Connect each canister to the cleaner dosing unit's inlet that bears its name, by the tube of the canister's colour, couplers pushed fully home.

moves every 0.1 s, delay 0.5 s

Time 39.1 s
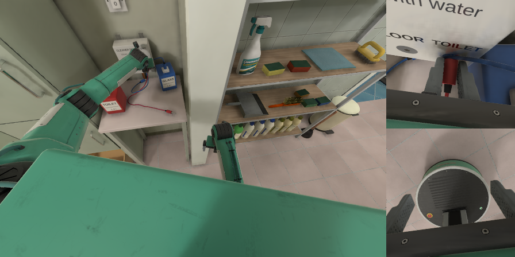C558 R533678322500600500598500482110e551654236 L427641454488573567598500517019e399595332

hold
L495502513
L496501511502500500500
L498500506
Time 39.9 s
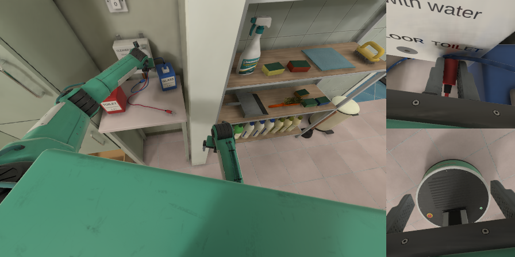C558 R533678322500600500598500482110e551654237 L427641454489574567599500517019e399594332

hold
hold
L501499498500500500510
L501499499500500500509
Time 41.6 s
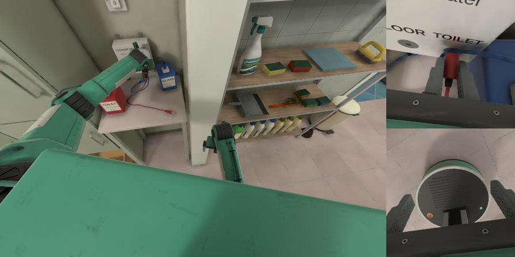C559 R534678321500600500598500482110e551654234 L428641450488573567599500517018e397595328

L503497487
L504497483
L505497480
L505497478
L504497480
L503496483498501500500
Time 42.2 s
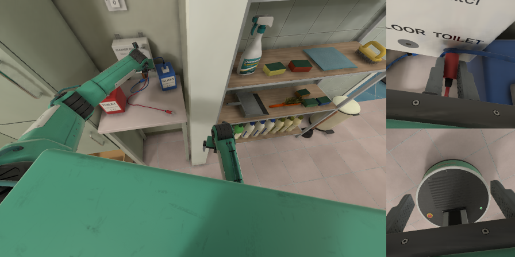C559 R534678320500600499598500482110e551654233 L428641448488573568599500517018e395595325

L504497481495501499500
L505493474492500499500
L506489467491500499500
L506486464490500499500
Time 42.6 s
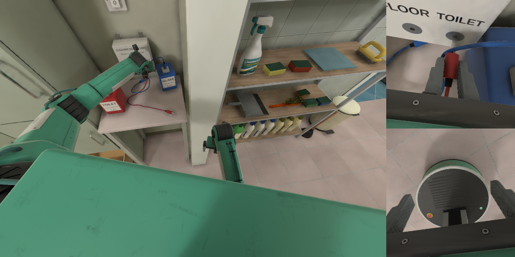C558 R534678321500600500598500482110e551654234 L429640443488573567599500517019e391596324

L507488466491500498500
L505490475493499499500
L503494484495500499500
L502496492
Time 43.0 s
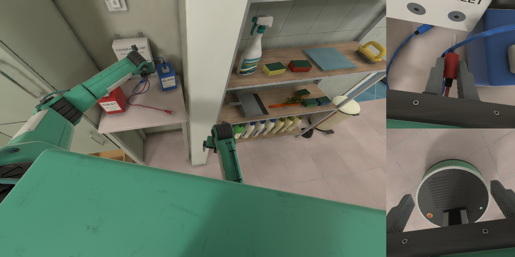C559 R534678321500600499598500482110e551654234 L431638432490579560599500516019e385594320

L501498496499500500500
hold
hold
L501499498498500500500
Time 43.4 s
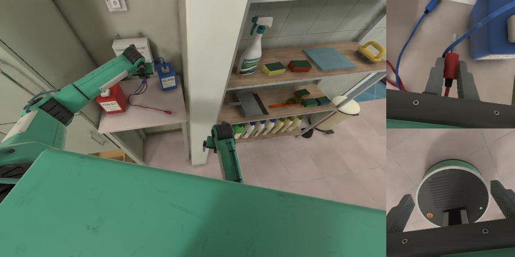C559 R534678321500600500598500482110e551654234 L433634422491585551599500516019e382592319

L501499497495500499500
L500499495491500499500
L500499492487500498500
L500499490483499497500
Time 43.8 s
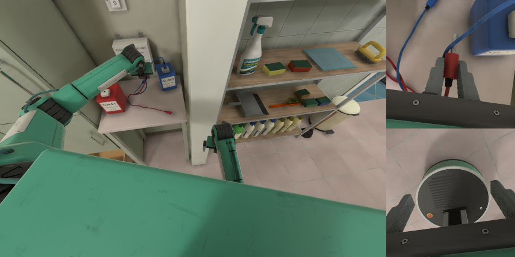C559 R534678321500600500598500482110e551654234 L433634421492586550599500516019e381592318

L500499489482499497500
L500499489482500497500
L500498491484500498500
L501498493489500498500
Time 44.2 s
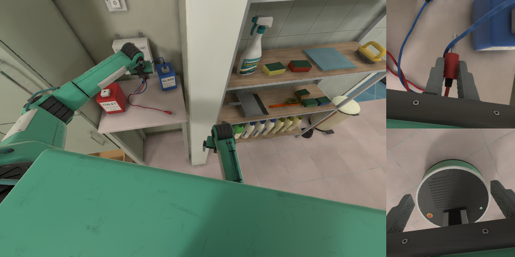C559 R534678321500600500598500482110e551654234 L433634419493592539599500516019e384591321

L500498495494500499500
L500498496497500500500
hold
hold
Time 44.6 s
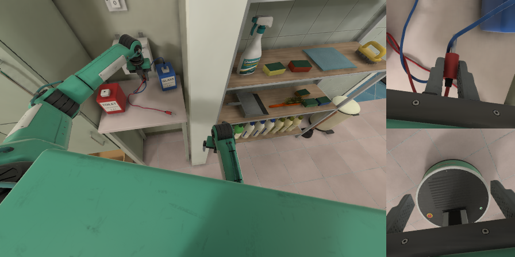C559 R534678321500600500598500482110e551654234 L432635415498599514599500517019e389589326

hold
L501497497
L501495494
L501492490
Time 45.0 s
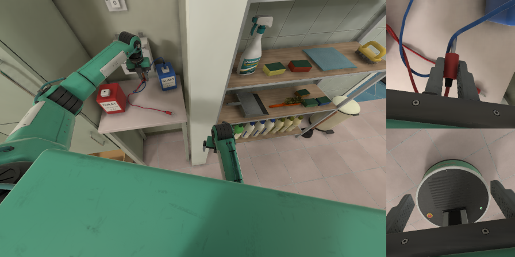C559 R534678321500600500598500482110e551654234 L432634414499600508599500517019e390588327

L500489486
L496486484502500500500
L492485485505500501500
L487486489509500501500
L484487496512500502500
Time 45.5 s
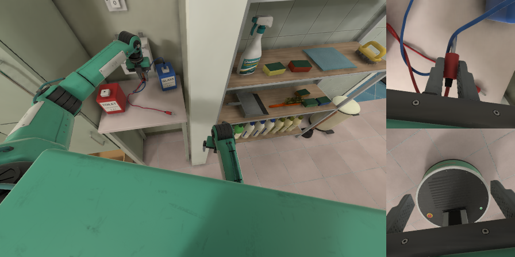C559 R534678321500600500598500482110e551654234 L432633412499600509599500517019e389588326

L485489508515500502500
L490493521518500503500
L498498532520500503500
L504504538520500504500
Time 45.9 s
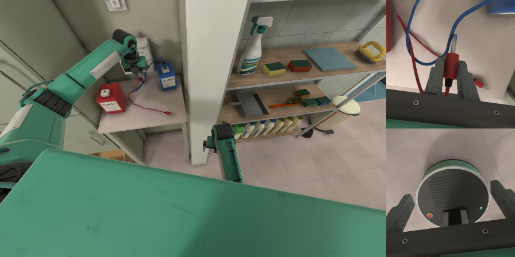C559 R534678321500600500598500482110e551654234 L429628407497599516599500516019e381587320

L509509539520500504500
L511512536519501503500
L511512531517501503500
L510511526514500502500e514511507
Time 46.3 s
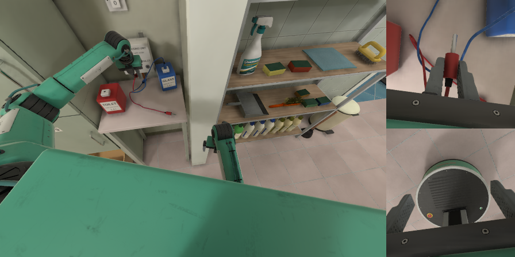C559 R534678321500600500598500482110e551654234 L424625416494591540599499517019e376587317

L509508518509500501500e513507508
L506504511
L504501504
hold
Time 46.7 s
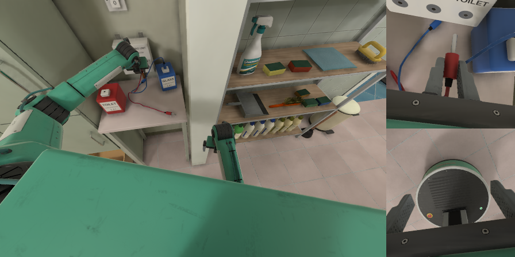C559 R534678321500600500598500482110e551654234 L427630431490577563599500516019e382592319

hold
hold
L500502500
L500506502
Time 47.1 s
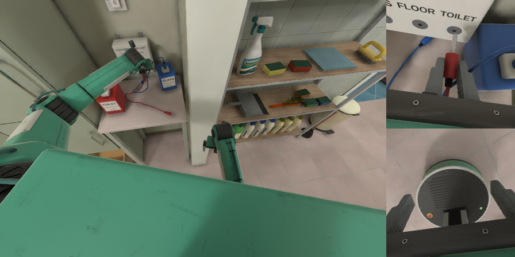C559 R534678321500600500598500482110e551654234 L430632437489572568599500516019e385594321

L500511505499499500500
L500514506
L499513508
L498511508499500501500
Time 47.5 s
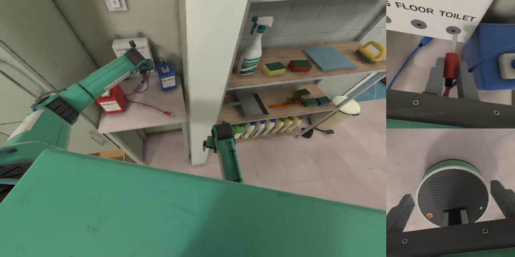C559 R534678321500600500598500482110e551654234 L430633437489572568599500516019e386594321

L499505508
L500501507500500500500
L499498507
L499498508
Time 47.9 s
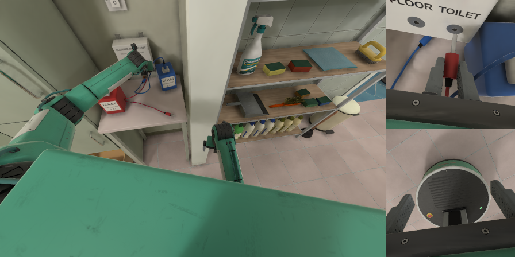C559 R534678321500600500598500482110e551654234 L429639441489573567599500517019e389596322

L499499508
L499499507
L499499504
L498499504
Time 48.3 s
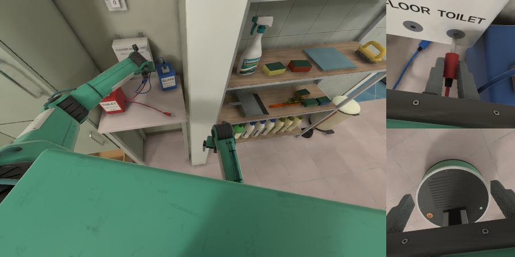C559 R534678321500600500598500482110e551654234 L429641444489573567599500517019e392596324

hold
L499500501
hold
hold
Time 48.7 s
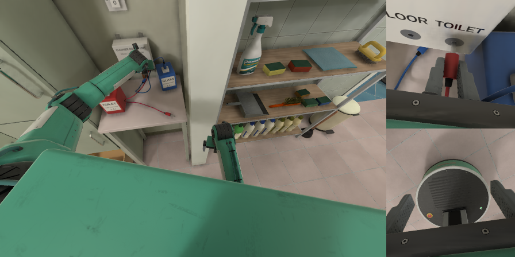C558 R534678321500600500598500482110e551654234 L428641447489574567599500517019e394595326

L499500502
L498500505
L497501509
L496502513
L495502516501499500500
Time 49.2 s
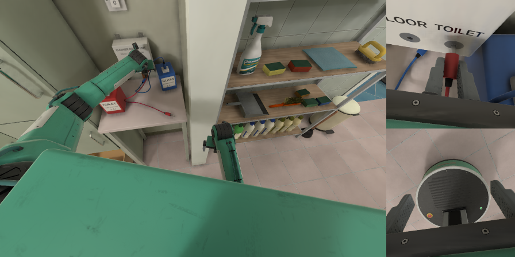C559 R534678321500600500598500482110e551654234 L428641448489573567599500516019e394595327

L495503516
L495503514501499501500
L494503514502499501500
L494503515
